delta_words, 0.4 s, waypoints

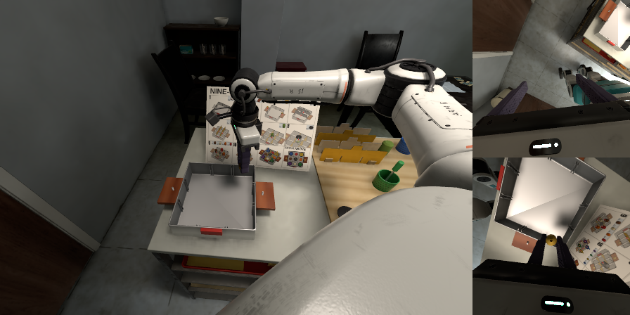R 22 443 413, 1 100 0, -23 0 97, 27. L -396 80 -73, 0 100 0, 82 0 57, 128. Base. Head -34 45. Camera 577, 0 70 71, 100 0 0

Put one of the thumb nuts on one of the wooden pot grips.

R left 125 down 11 near 19 ccw 25 close 14 L right 0 B500500500 E501500
